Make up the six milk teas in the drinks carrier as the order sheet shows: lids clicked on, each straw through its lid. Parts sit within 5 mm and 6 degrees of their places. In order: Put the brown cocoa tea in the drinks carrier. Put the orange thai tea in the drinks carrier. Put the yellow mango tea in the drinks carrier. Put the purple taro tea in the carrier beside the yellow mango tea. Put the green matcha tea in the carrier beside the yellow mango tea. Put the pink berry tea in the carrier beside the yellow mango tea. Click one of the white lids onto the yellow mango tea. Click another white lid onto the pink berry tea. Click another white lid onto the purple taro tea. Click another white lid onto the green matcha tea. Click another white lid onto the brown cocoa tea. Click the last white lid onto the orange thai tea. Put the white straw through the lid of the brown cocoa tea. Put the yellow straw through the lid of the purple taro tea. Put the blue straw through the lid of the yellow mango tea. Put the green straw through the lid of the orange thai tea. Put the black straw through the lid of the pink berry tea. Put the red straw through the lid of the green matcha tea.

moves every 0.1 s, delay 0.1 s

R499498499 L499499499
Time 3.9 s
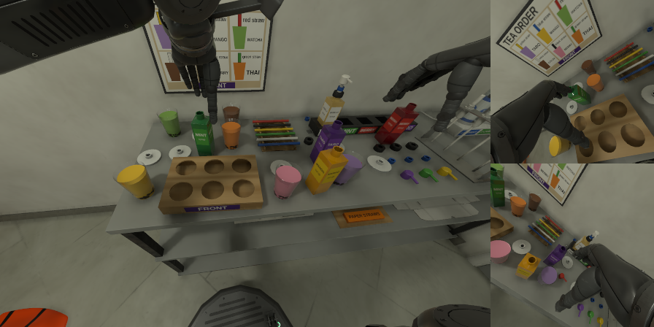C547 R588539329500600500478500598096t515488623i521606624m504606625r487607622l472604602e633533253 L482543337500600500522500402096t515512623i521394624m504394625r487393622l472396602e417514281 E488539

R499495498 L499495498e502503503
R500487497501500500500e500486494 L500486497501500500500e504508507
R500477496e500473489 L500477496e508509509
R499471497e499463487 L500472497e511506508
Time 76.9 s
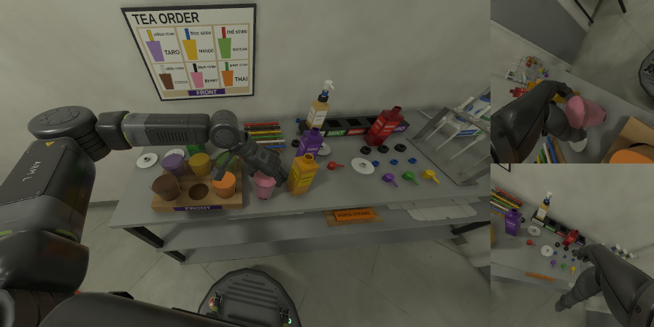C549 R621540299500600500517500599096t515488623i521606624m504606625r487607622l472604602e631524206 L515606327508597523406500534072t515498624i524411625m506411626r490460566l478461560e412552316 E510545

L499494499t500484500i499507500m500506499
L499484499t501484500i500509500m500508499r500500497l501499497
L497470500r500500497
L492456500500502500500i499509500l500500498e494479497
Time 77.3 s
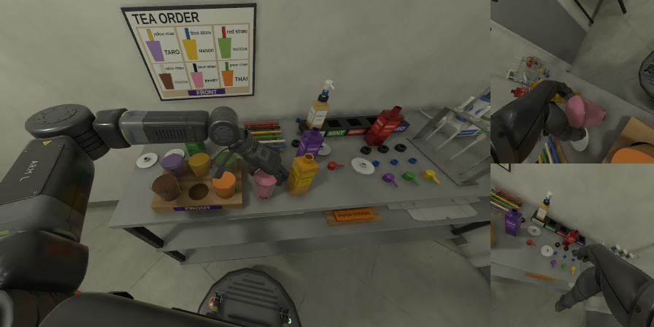C549 R621540299500600500517500599096t515488623i521606624m504606625r487607622l472604602e631524205 L514602326508597523406500534070t515496624i524411625m506411625r490460562l479460556e412551316 E510545

L486448500500505500500t500484500r500500497l500500498e489477494
L480448500500508500500e486481492
L473452500500509500500r500499497l500499498e483486490
L466457499500510500500e480491488
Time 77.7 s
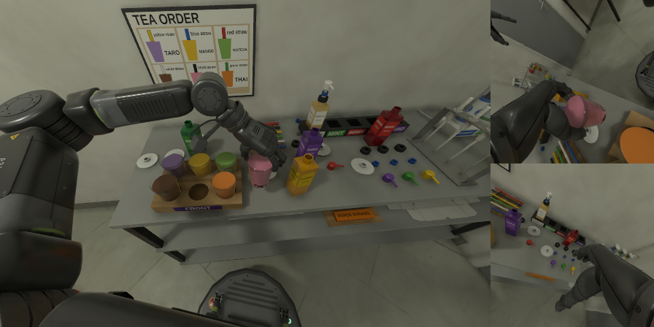C549 R621540299500600500517500599096t515488623i521606624m504606625r487607622l472604602e631524206 L508583327510597522409500542070t515496624i524411625m506411625r491460559l479460553e408543314 E510545

L459463499500510500500e476495485
L453472499500511500500r499499499l500499499e471498481
L449483497499511500500e469501478
L446491496499510500500
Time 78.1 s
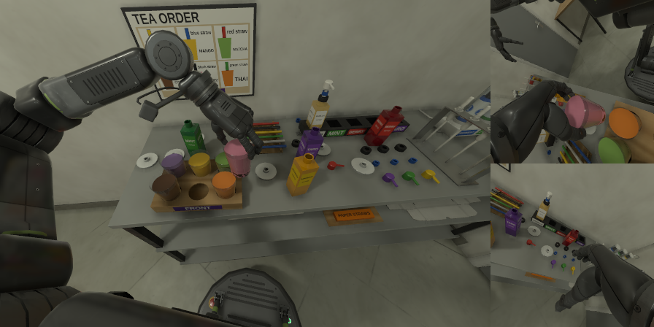C549 R621540299500600500517500599096t515488623i521606624m504606625r487607622l472604602e631524205 L492570326514597521416500555070t515496625i524411625m506411625r490458557l478459552e398541308 E510545

L445499496500509501500r500499499
L444504496500510501500
L448512496500511501500
L454522496500511500500
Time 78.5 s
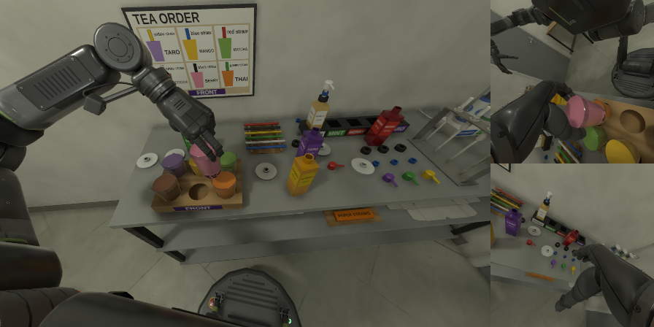C549 R621540299500600500517500599096t515488623i521606624m504606625r487607622l472604602e631525206 L470570324517597519425500566070t515496625i524411625m506411625r490457556l478458551e386544297 E510545

L466533497499511501500e484510481
L479542498499509501500
L491542499500506501500
L497534499
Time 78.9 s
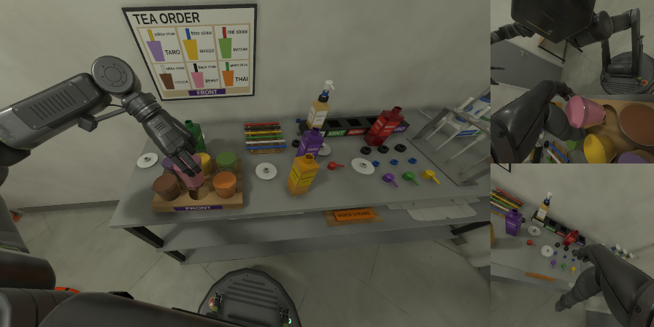C549 R621540299500600500517500599096t515488623i521606624m504606625r487607622l472604602e632525206 L459582323519597516434501575070t515496625i524411625m506411625r490457556l478458551e379549289 E510545

L499520499
L499508500500500500500
hold
L500498500
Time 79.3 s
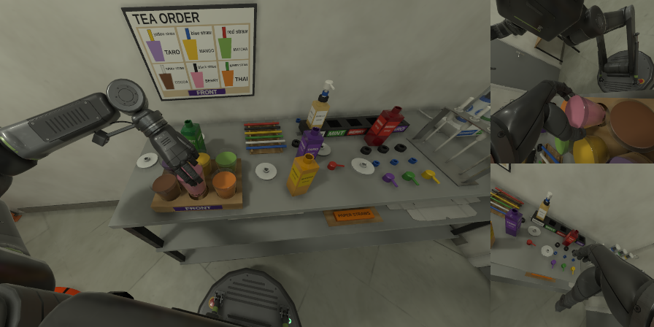C549 R621540299500600500517500599096t515488623i521606624m504606625r487607622l472604602e632525206 L458592323519597516436500576070t515496625i524411625m506411625r490457556l478458551e378552288 E510545

hold
hold
hold
hold
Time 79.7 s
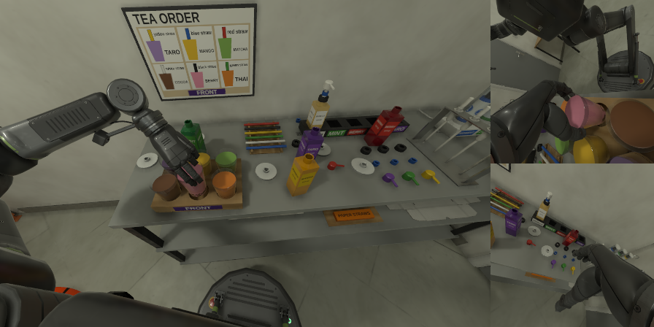C549 R621540299500600500517500599096t515488623i521606624m504606625r487607622l472604602e632525206 L458592323519597516436500576070t515496625i524411625m506411625r490457556l478458551e378552288 E510545

L500498500t499484500
hold
hold
hold
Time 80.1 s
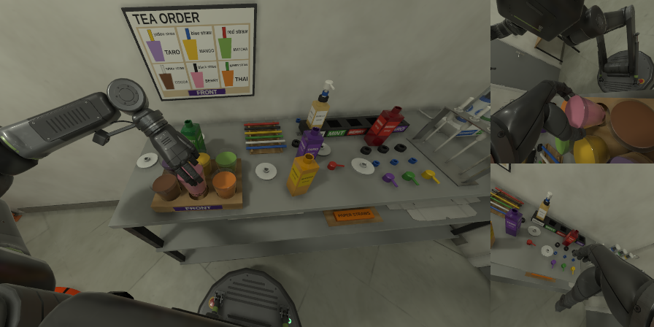C549 R621540299500600500517500599096t515488623i521606624m504606625r487607622l472604602e632525206 L458592323519597516436500577070t515496625i524411625m506411625r490457556l478458551e378552288 E510545

L500506499
L500515499
L500521499
L500521500500500500500
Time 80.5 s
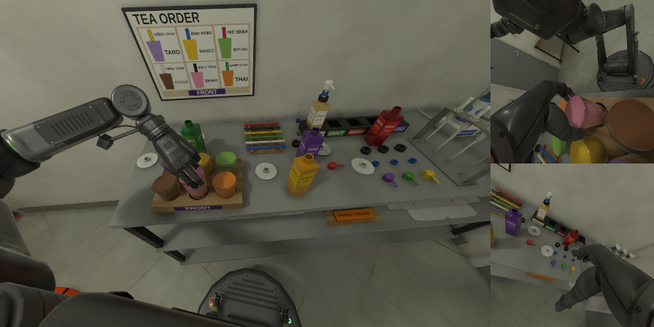C549 R621540299500600500517500599096t515488623i521606624m504606625r487607622l472604602e631525206 L458596323519597516436500577070t515496625i524412625m506411625r490457556l478458551e378553288 E510545

L500517500
L500513500
L500508499
L500507499
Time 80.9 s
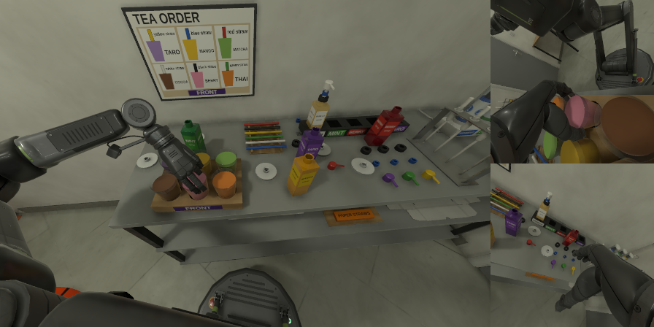C549 R621540299500600500517500599096t515488623i521606624m504606625r487607622l472604602e632525206 L459603323519597516436500577070t515496625i524412625m506411625r490457556l478458551e378555288 E510545

hold
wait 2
L499500501t501488500i500506500m500506500
Lt500496500i500502500m500502500
Lt500501500i500499500m500499500
